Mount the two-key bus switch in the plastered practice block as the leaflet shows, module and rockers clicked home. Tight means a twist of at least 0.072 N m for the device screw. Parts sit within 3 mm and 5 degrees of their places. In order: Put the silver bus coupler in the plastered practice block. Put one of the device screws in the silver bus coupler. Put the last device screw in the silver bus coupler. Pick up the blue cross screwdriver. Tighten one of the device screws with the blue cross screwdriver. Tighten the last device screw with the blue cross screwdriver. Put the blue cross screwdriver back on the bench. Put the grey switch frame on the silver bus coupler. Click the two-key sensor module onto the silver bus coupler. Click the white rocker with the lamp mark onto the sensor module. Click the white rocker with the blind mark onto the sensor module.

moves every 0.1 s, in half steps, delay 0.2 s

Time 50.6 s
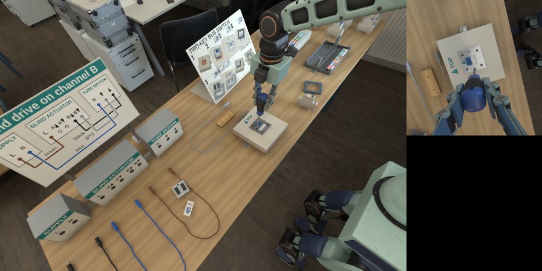C556 R537629370501600502564501423031e586523307

R497508500502606501500
R497498500502560501500
R497486500502506501500
R499482502502448501500
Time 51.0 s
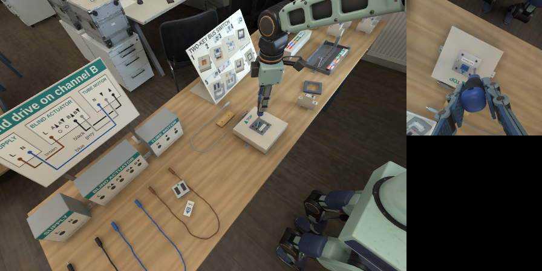C556 R537629370502600500492501400031e583524305

R500486500502404501500
R500492500500388500500
R500492500499386502500
R500490500499386502500
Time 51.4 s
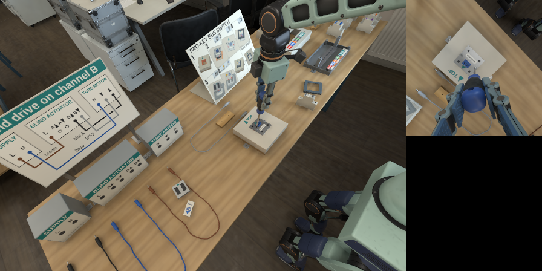C556 R537627370501600502528502404031e585523304

R500488500500386500500
R499488502500386500500
R499490502500384500500
R500492500500382500500
